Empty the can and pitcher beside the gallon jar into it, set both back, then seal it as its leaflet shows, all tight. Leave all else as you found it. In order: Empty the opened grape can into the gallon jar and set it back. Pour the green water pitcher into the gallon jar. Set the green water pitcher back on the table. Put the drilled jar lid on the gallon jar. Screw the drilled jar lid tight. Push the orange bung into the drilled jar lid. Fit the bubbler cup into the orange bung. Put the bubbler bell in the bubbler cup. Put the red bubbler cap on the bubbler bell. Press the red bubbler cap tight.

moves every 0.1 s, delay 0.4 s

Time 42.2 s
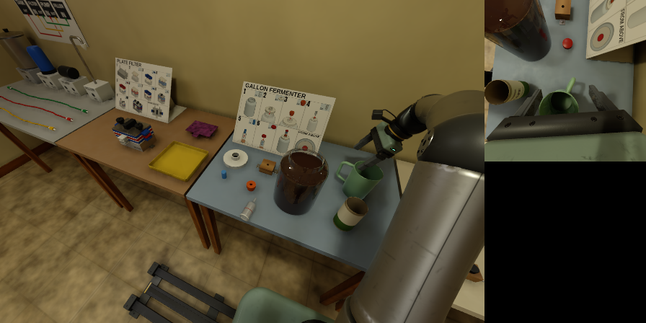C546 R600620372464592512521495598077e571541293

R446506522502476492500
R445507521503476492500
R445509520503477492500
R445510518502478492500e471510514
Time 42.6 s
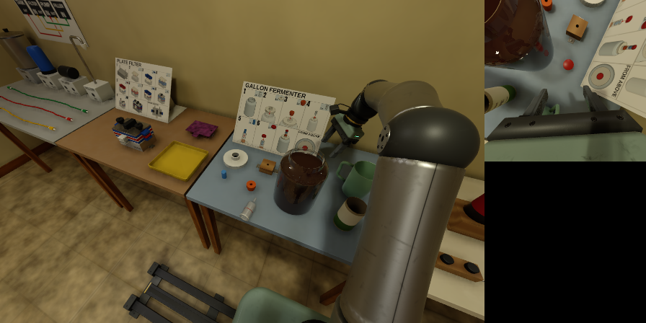C546 R576621384473596504485492599070e561543299

R445511518502478492500e469513514
R445512517502479493500
R445513516502481493500
R445515516502482494500
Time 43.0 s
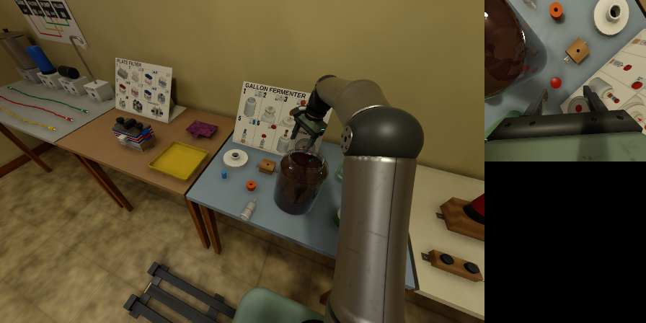C546 R552625393485599499450493586070e550546305

R445517515502485495500
R445520513501492497500
R446521511
R452520510
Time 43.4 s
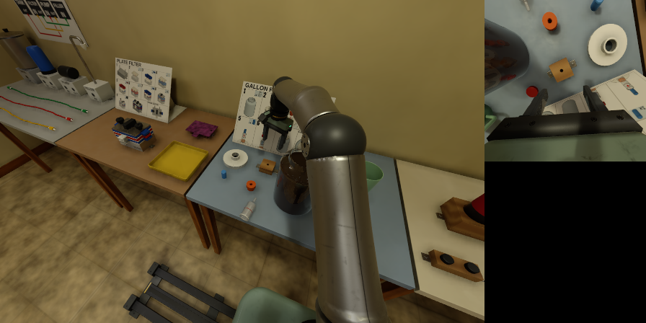C546 R527630400496600499425498566070e537553312

R460519508
R471517506
R482515504
R491512502
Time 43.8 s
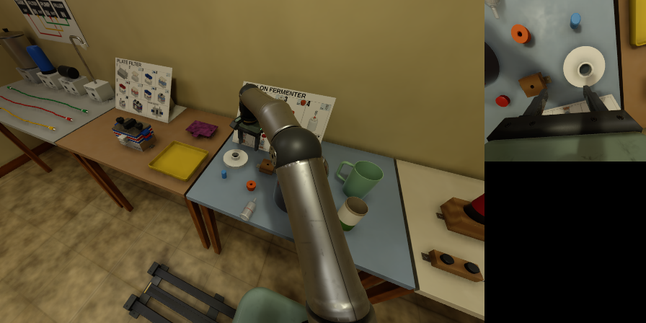C546 R503639406500600499418501557070e525565318

R498510500
R501507500
hold
hold
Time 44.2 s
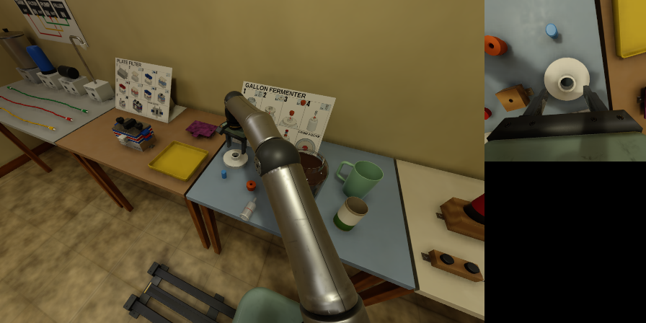C546 R491646408500600499418500558070e518575323

R500500500
hold
R500500500500499500500
hold
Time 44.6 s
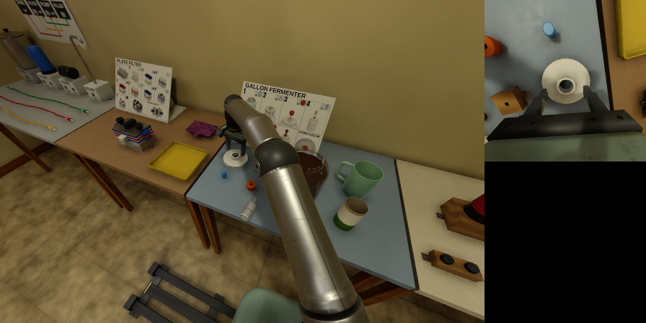C546 R491648408500600500418500558070e518576323

hold
R500504500500500500494
R499509500
R499515500
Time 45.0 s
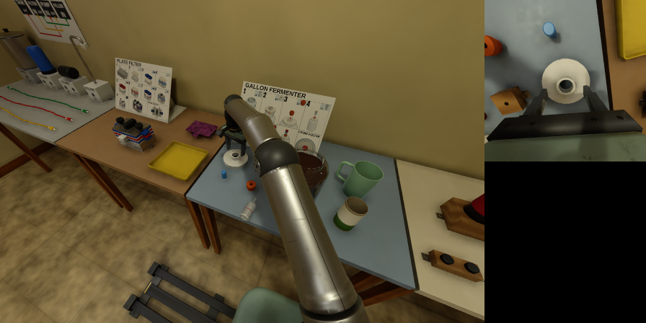C546 R491648408500600500418500557070e518576323

R498518500501500500500e495503500
R499516500
R499510500
R500505500
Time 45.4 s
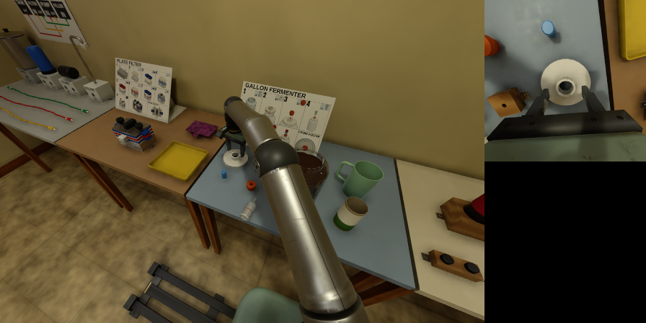C546 R491651408500600500418500557064e517577323

hold
hold
R500500500500500500460
R500500500500500500460
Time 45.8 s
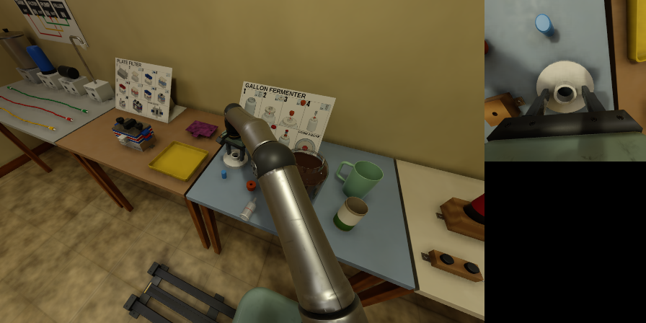C546 R491657408500600500418500557064e516579323

R500500500500500500460
R500500500500500500490
R500500500500500500490
R500500500500500500490
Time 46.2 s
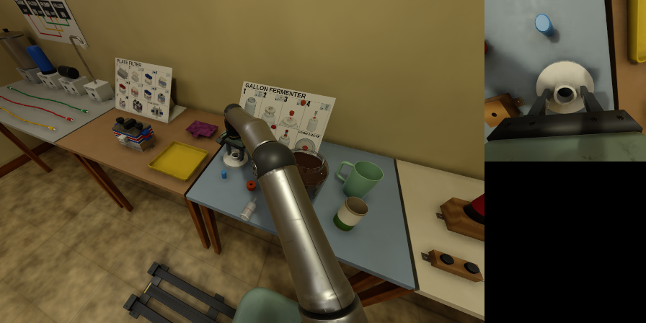C546 R491657408500600500418500557044e516579323

hold
hold
hold
hold
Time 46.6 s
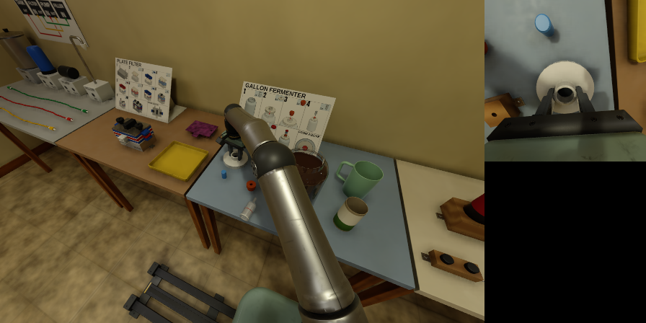C546 R491657408500600500418500557040e516579324

R500494500
R501488499
R504480496
R507474492
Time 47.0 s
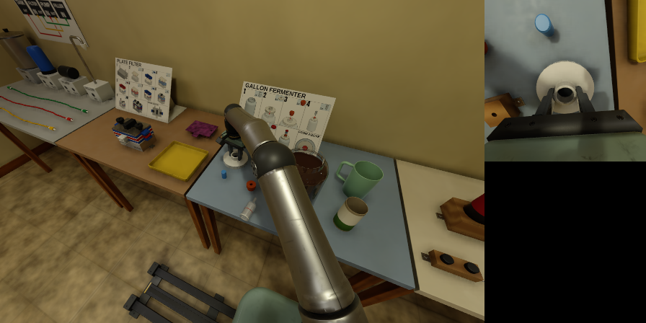C546 R491657408500600500418500557040e516579324

R513466486
R519460480
R523455476
R525452474
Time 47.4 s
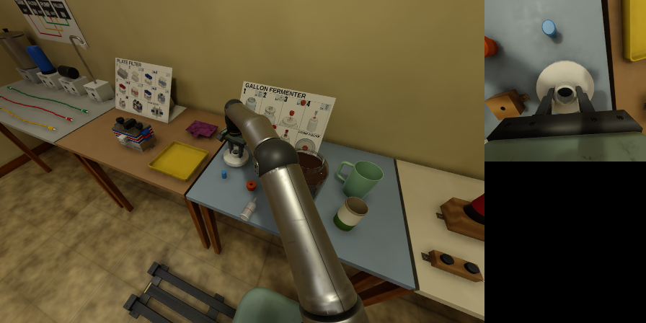C546 R492651407500600501418500557040e517575322

R526451473e513462470
R526451473
R526452473
R528453472
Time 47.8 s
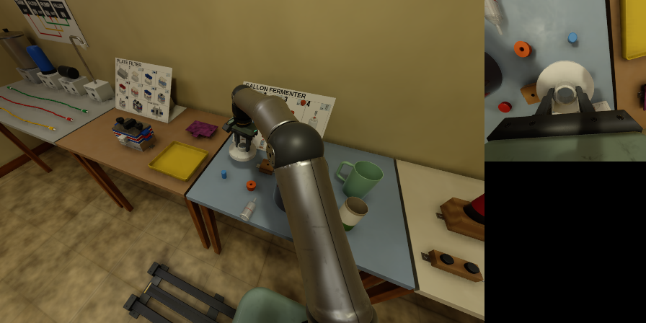C546 R500633398500600501418499557040e522558313

R529455471
R530457470
R533460468
R536464467
